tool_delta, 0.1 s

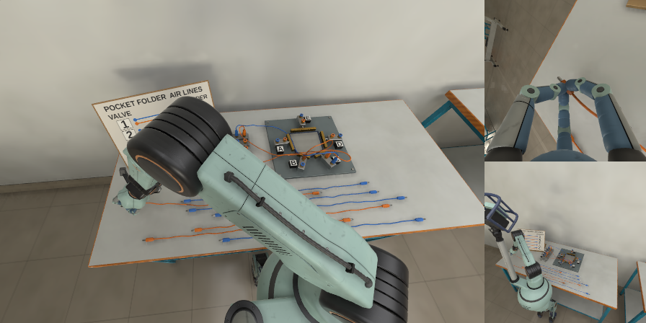R -426 678 209, -63 78 -6, 76 63 16, 2, tips 0 -5 142, 10 3 144, -10 3 144. Base. Head -5 60. Camera 1551, 0 87 50, 100 0 0

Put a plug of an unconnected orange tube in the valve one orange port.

R503526456484499492498t500507496i484495491m517494490 B500500500
